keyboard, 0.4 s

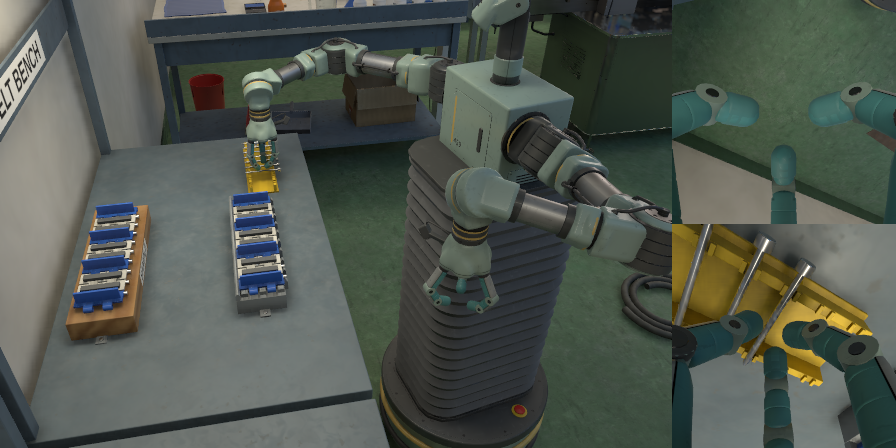R -224 881 1553, 0 100 -1, 19 -1 -98, 19, tips 0 -25 147, 7 4 146, -19 3 151. L 220 750 804, 0 100 -1, 26 1 97, 36, tips 0 26 132, 23 -13 132, -22 -13 132. Base. Camera 942, -1 58 81, 100 1 0

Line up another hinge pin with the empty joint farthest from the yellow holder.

R> d1 f6 L> x1
